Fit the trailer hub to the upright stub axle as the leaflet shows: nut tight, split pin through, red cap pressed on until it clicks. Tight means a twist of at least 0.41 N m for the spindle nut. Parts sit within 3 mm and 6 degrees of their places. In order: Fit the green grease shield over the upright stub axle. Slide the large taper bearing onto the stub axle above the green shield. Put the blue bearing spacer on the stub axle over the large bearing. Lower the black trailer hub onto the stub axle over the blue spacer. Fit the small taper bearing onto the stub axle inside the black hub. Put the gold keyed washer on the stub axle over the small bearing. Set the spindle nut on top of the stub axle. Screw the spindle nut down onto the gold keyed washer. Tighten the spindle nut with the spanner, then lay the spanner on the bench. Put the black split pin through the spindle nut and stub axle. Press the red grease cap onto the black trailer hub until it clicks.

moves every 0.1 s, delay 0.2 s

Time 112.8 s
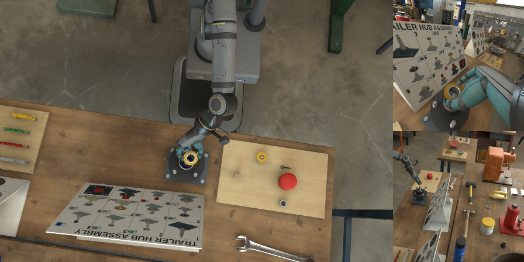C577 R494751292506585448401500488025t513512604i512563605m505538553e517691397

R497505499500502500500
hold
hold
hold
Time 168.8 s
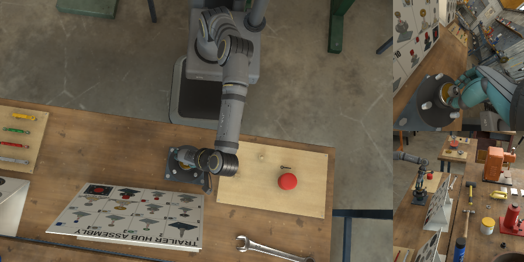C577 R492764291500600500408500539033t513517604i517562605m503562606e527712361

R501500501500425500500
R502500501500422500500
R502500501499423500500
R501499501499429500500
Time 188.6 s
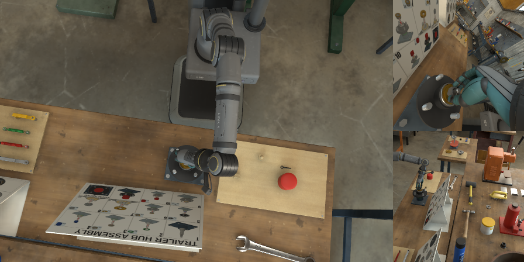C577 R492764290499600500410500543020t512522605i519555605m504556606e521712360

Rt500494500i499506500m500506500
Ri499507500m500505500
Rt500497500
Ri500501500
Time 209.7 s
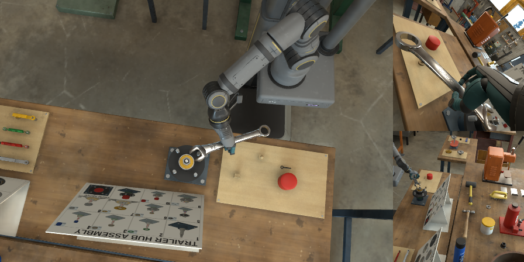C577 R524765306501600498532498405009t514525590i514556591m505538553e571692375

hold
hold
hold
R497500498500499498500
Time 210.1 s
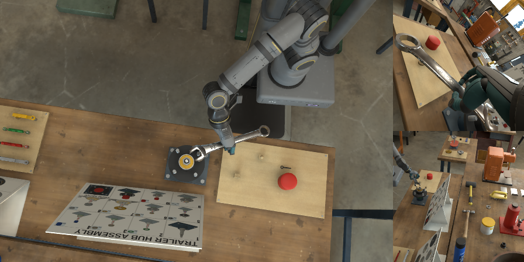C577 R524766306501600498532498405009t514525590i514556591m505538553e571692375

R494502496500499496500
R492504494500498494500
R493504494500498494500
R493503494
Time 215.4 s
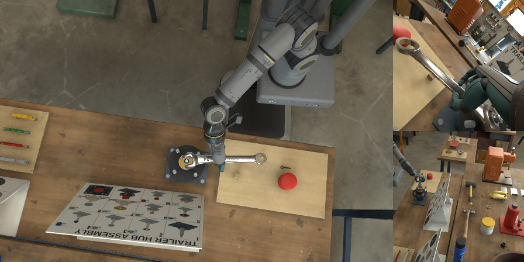C577 R519769293507600496505496400009t514525591i514555592m505538552e565695370

R518499505
R518498505
R518497504
R519495500500501500500
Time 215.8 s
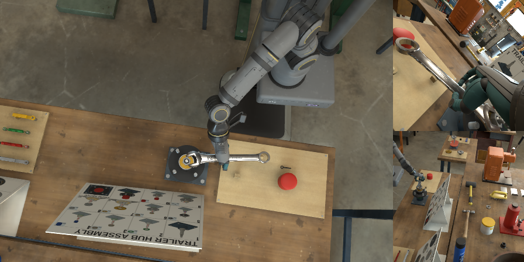C577 R522769294507600496505495400009t514525591i514555592m505538552e568694372

R521494493t502518491i503483490
R524496482500503499500
R525499472501504499500
R524502465501504499500t505516492i498485491m500500501
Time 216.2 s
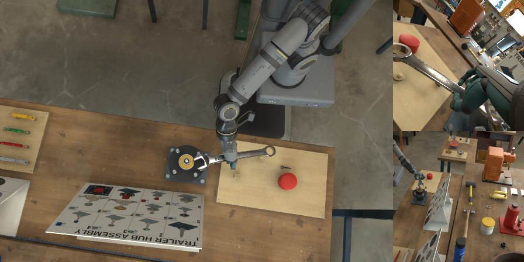C577 R529768295507600496504495400009t511525590i516555592m505538552e573692373

R523504461500504500500t506512494i496488493
R521505460500504500500t507509496i497490494m500500502
R521506459500504499500t506507497i501492496
R519507458500505499500t503506498i501494497m500499503
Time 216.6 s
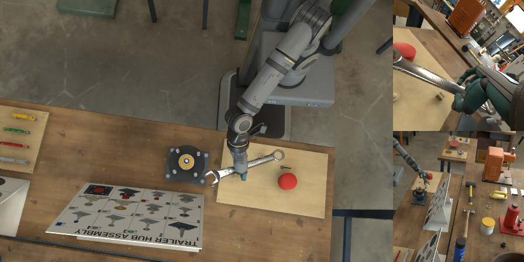C577 R537768285508600496500496400009t510525590i515556592m505538553e573693371

R518508458499505499500
R518509458499505500500m500499502
R518509458499504499500t500508497m500500502
R517510458500504499500t500508496i501493496m500500501
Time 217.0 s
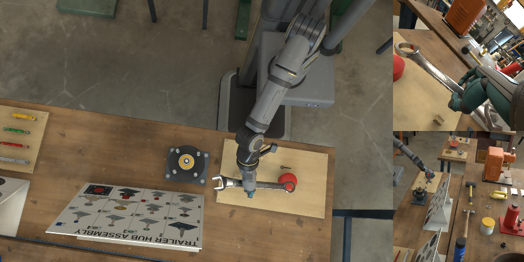C577 R543771273508600497496497400010t514524591i514556592m505537555e570695364

R516511458500504499500t501509495
R516511459499504500500
R516512459499505500500t502511495i502491496
R516513459499505500500
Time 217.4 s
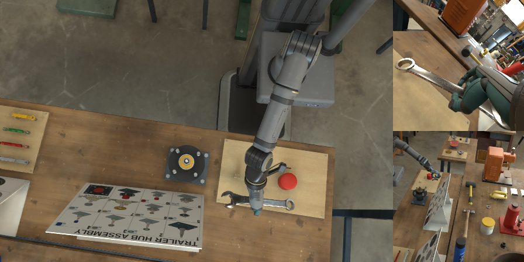C577 R549775258509599496490497401010t513523591i514555592m505537557e568700354

R515514459500505499500
R515514459500504499500t502512494i502490495m500500499
R515515460500504499500
R514517460499504500500t502514494i501488495
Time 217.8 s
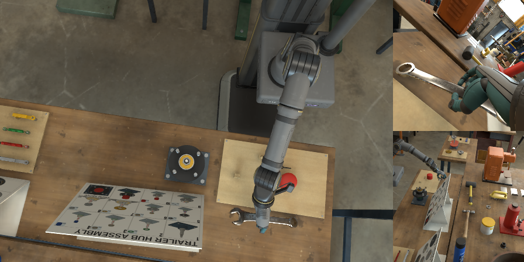C577 R554779244510599495485497401010t513524591i515556592m505537557e570706343

R514519461499505500500
R513522462499504500500t502515493i501487494m500501499
R512523465499504500500
R509523471499504500500t503516491m500500499
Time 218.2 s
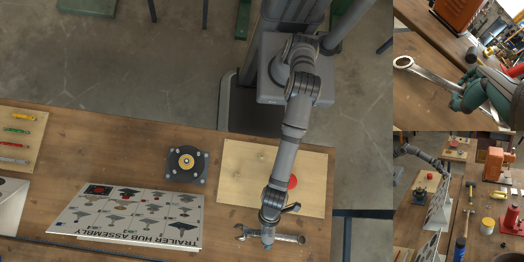C577 R559785231510599495480497402009t513524591i514555592m505537556e573716333

R507521478t503517491i503487494m500500499
R504518486499503500500
R502515492t503518490i503486493m500500499
R501510496
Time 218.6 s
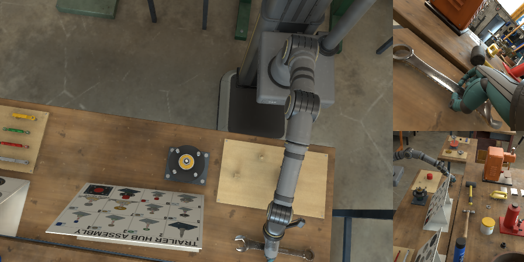C577 R562792221510599495476497403009t514524592i515554591m505537555e576729324

R500507498500501500500t502515492i500488494
R500507499t500505498i499495498
Rt499499501i499500500
R500504500t500498502i500500499
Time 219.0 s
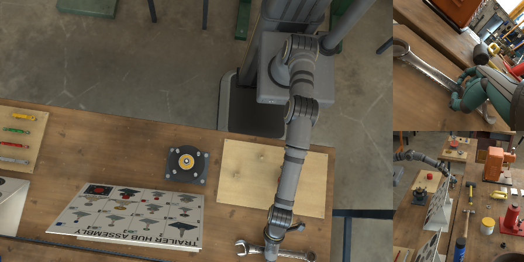C577 R563796219510599494474496403009t514524591i518555592m505537554e577733322

Rt500497502i500500498
Rt500497501i500501499
Rt499494500i499505500m500500502
Rt499490499i497509500m500499505
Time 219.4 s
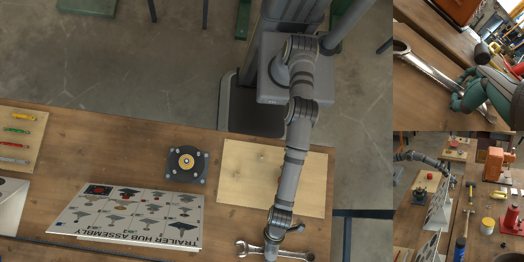C577 R563797218510599494474497403011t514523592i517557592m505537554e577734322

Rt499490499i496509500m500500505
Rt499491500i497504500m500500505
Rt500494499i499500500
Rt501497499m500500502
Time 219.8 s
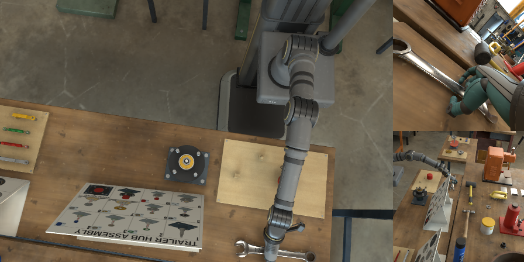C577 R563797218510599494474497403024t513514591i515565591m505537558e577734322

Ri500499500m500500501
Rt501500499m500500501
Rt502500499
Rt502501499
hold
R500495501t501501499
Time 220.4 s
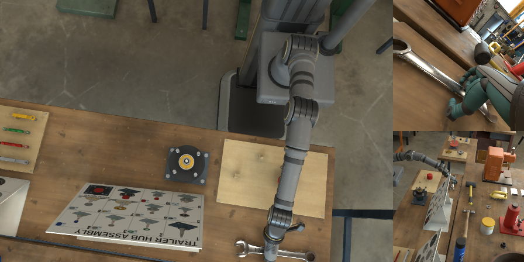C577 R563797219510599494474497403027t514511590i514565592m505537562e577734322

R500485503500499499500
R500473511500498498500t500501500
R501463523500497497500t499501500
R502460537500496496500t497499501i499502500
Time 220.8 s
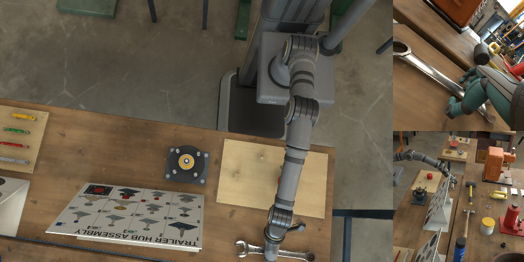C577 R563795219511599494474497403025t516513590i514565592m505537562e577733323

R503465549500496496500
R504473557500496496500i500501500
R505481561500496496500
R505488564501496496500t501506500i501494500
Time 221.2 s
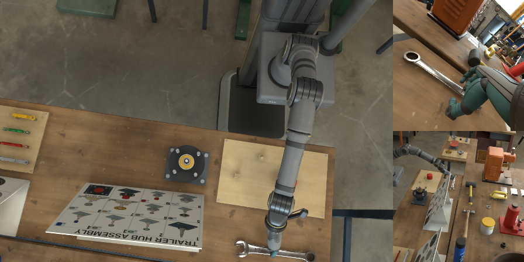C577 R564784228514599494478497403026t513512591i513566592m505537562e575717331

R505493565501496496500t501512500i501489500
R505497565501496496500t501511500i501489500
R505500565501496495500i500495500
R504503560502496496500i501497500
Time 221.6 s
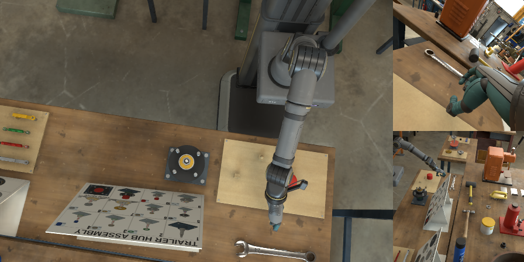C577 R566779251519598494482498402016t514519591i514559592m505537562e573702347

R503505552502496496500t500497499i500497499
R503506541t500500498i501491497m500500498
R502506531501498498500t501500500i500499500m500500501
R501505521501498498500t501503499i501497499m500499500
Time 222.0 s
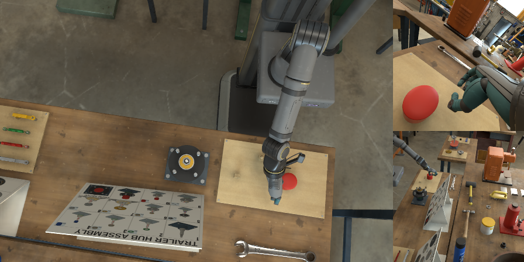C577 R567780270524597496486499401010t514523591i515554591m505537562e573695362

R500504513t500502500i499504501m500500501
R500503507t500501500
hold
hold
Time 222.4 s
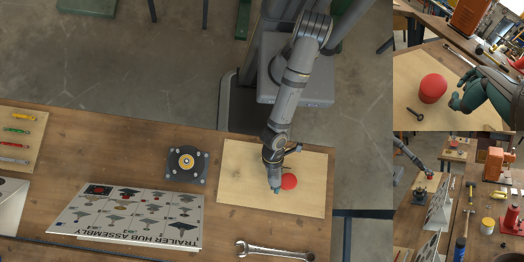C577 R568781276525597496488500401006t515525590i515551590m505536562e574693367

hold
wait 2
R499505500
R499510500
R499517501
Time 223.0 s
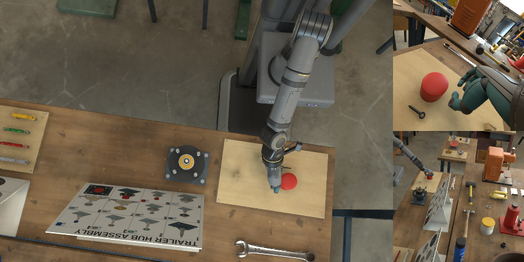C577 R568782277526597497488500401008t515525590i515554591m505537562e574693367

R499522502
R500523502
R502522502
R506517501
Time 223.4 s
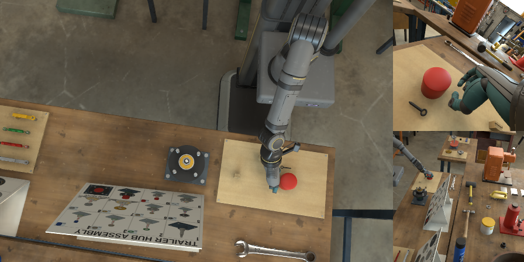C577 R568787277526597497488500401008t515525590i515554591m505537562e572694365

R509512501
R513506499
R517503498
R519501497
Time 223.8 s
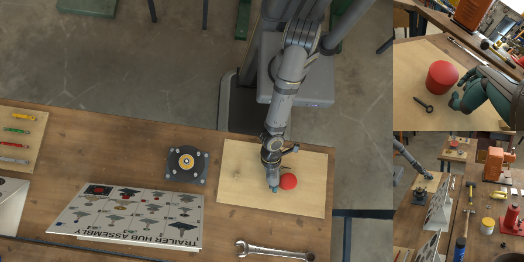C577 R570793278526597497488500401008t515525590i515554591m505537562e568696363

R519500498
R518500498
R516500498
R513499498
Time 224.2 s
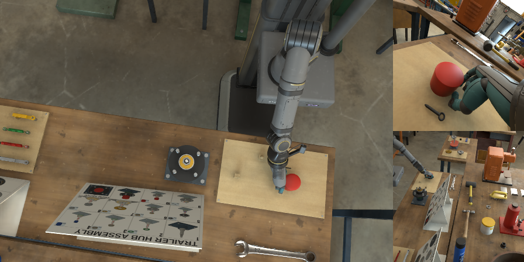C577 R576793277526597497488500401008t515525590i515554591m505537562e569696363

R511499498
hold
hold
hold
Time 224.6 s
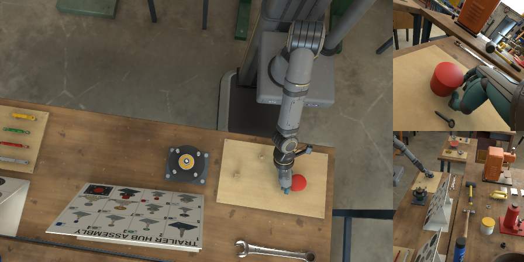C577 R580793277526597497488500401008t515525590i515554591m505537562e571696362

hold
R496499501500500502500
R492497504500500505500
R490493511501501508500
R489489517501501511500
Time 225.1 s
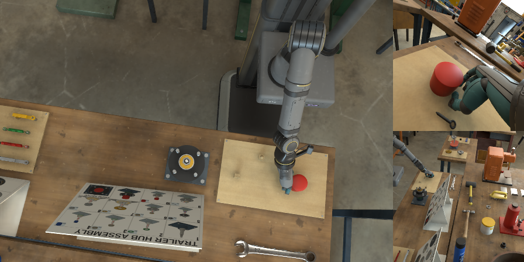C577 R580793277525597497488500401008t515525590i515554591m505537562e571695362

R493487523502501512500
R496486525502501513500
R500488524502501511500
R502490520501501510500
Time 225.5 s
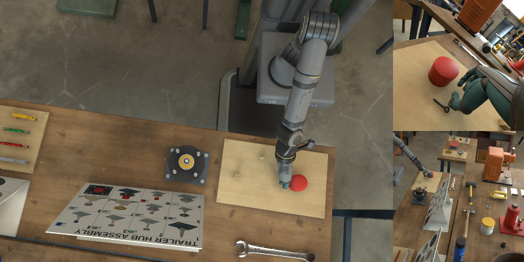C577 R577790282513599498487500401008t515525590i515554591m505537562e578693367

R503494515501501507500
R504496510501500505500
R504499506501500503500
hold
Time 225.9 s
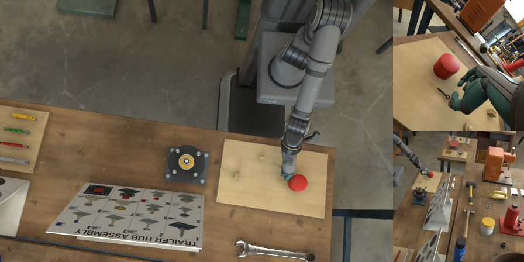C577 R577787288503600499486500401008t515525590i515554591m505537562e586690375

R501500501500500501500
R500500500500500501500
hold
hold
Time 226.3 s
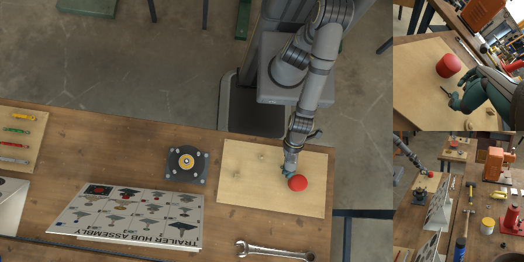C577 R578787290501600500486500401008t515525590i515554591m505537562e587690376

R500500499
hold
hold
hold
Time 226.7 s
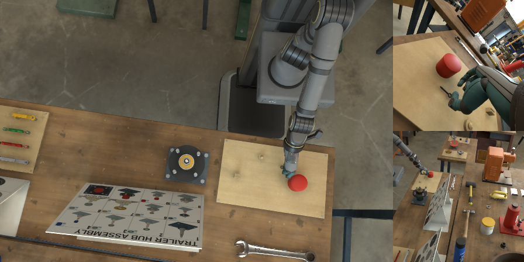C577 R578787290500600500486500401008t515525590i515554591m505537562e587690376

R500504500
R500508499
R499513499
R499516499
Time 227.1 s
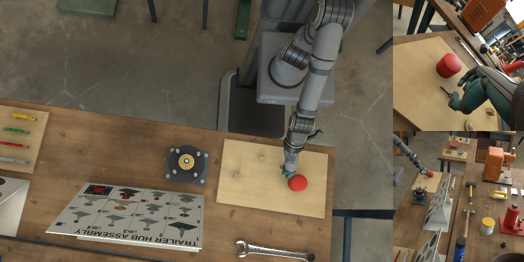C577 R579787290500600500486500401008t515525590i515554591m505537562e587690376

R499516499
R500515499500499500500
R500512499
R499510499
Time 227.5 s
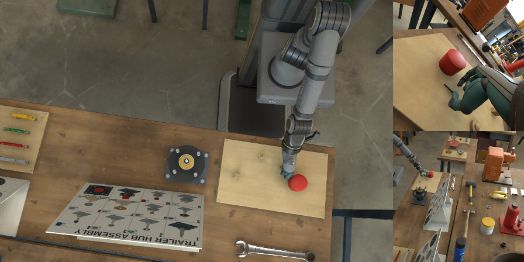C577 R578792290500600500487500401008t515525590i515554591m505537562e585691373

R499507500
R499505500
hold
hold
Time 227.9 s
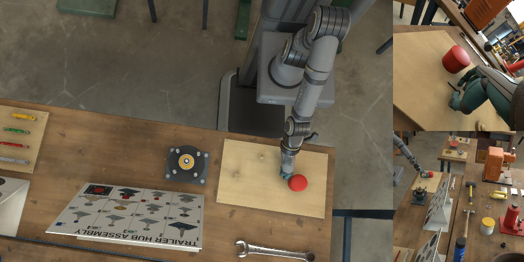C577 R578795289500600500487500401008t515525590i515554591m505537562e585691369

hold
Rt500503500i500498501
Rt500505501i500496501
Rt500504500
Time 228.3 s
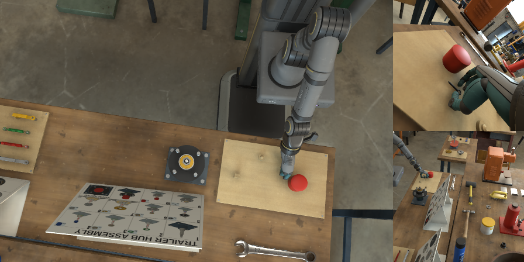C577 R578796289500600500487500401007t515525590i515554591m505537562e585691369

Ri501495500
Rt500502500i501495500
Ri501495500
Rt500503500i500496500
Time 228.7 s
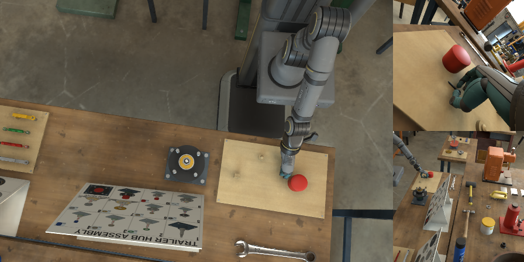C577 R578795289500600500487500401001t515530590i515549591m505537562e585691369

Rt500503500i500496500
Rt500504500
Rt500499500i500500501
Rt501506496i501494496m500500499
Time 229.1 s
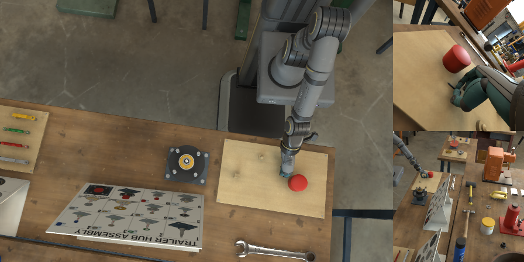C577 R578795289500600500487500401000t515532591i516545591m505537562e585691369

Rt502512492i503488492m500500497
Rt503517489i504485488
Rm500500497
Ri504484488m500500497
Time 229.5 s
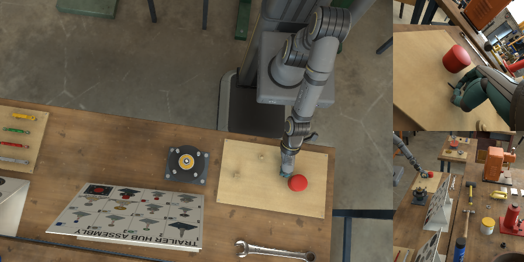C577 R578795289500600500487500401000t515532590i516544591m505537560e585691369

hold
Rm500500497
hold
hold
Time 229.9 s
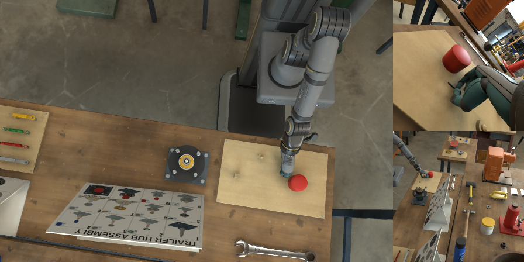C577 R578795289500600500487500401000t515533590i516544591m505537557e585691369

R500499500t502516490m500500498
R500497500
R500494499
R499491499m500501499
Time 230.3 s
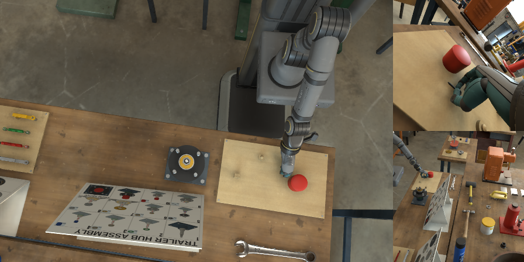C577 R578795290500600500487500401000t515533590i516544591m506537555e585691369

R499488499
R499487499
R499486500
R499487500
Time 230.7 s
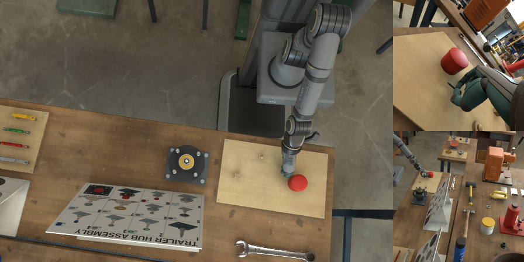C577 R578793289500600500487500401000t515533590i516544592m506538553e586691371

R499489500
R500493499
R500496499
hold
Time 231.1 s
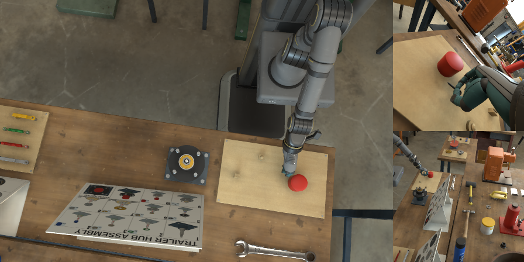C577 R578789289500600500487500401000t515533590i516544592m506538553e586690374

hold
hold
R498493500
R494486500
R484477500
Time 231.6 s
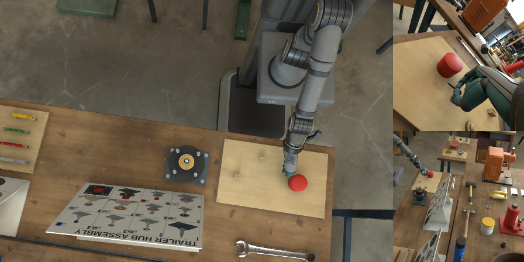C577 R579788289500600500487500401000t515533590i516544592m506538553e586690375

R472471501500501499500
R458466501
R446466502
R437468502500501499500
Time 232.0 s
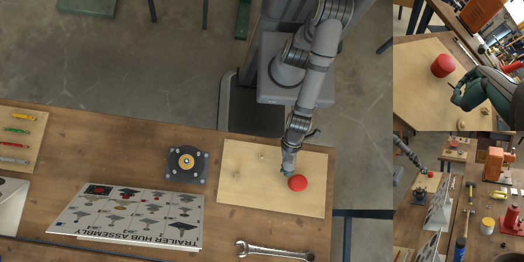C577 R574782290500600500487500401000t515533590i516544592m506538553e587690379

R432471502
R429474502500501499500
R428477502
R427480502500501499500
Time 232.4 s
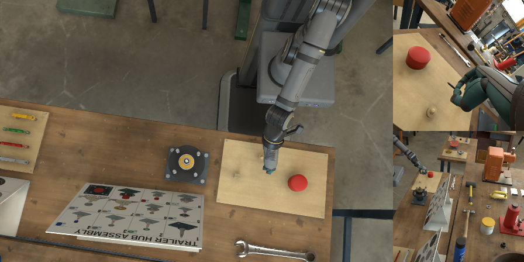C577 R556771290502600500486500401000t515533590i516544592m506538553e586690380

R426482502
R426484502500501499500
R426486502t502516490i504484486m500500499
R426488502500501499500
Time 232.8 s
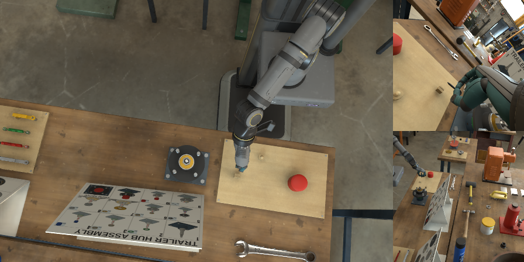C577 R533764291503600500485500401000t515533590i516544592m506538553e580691373

R426490502
R425493502
R427496501499501500500
R436501501
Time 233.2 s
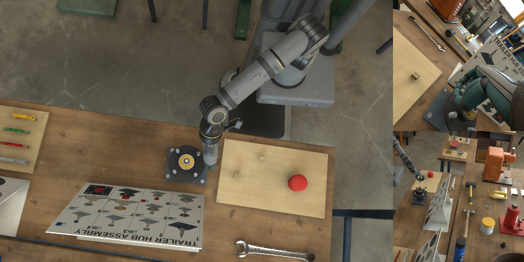C577 R509760292504600500484501401000t515533590i516544591m506538552e570696363

R448506500499501500500
R464511499
R479514499500501500500
R491513499
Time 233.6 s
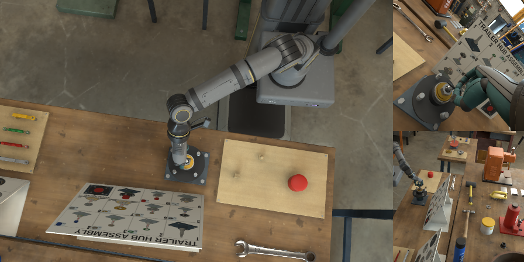C577 R489759292505600500484501401000t515533590i516544591m506538552e555706355

R498509499
hold
hold
hold
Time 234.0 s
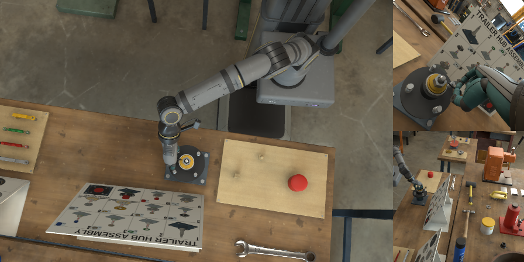C577 R482764292505600500483501402000t515533590i516544591m506538552e551710353

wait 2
R501501499499498499500
R502501499499497499500
R502501499499497499500
R502500499t501515491i504483486
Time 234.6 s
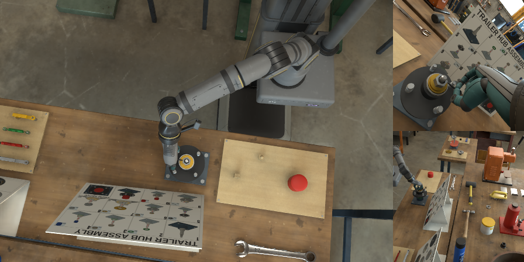C577 R482764292505600499483500401000t515533590i516544591m506538552e551710353

R503500499
R504500499
R505500499
R506500499
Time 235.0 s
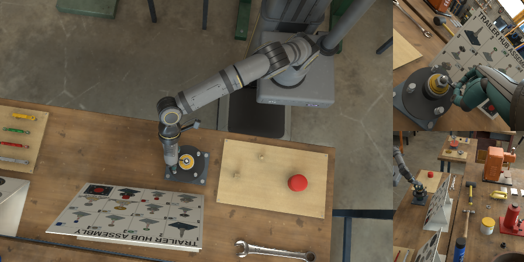C577 R483765292506600499486500401000t515533590i516544592m506538552e550710353

hold
hold
hold
hold
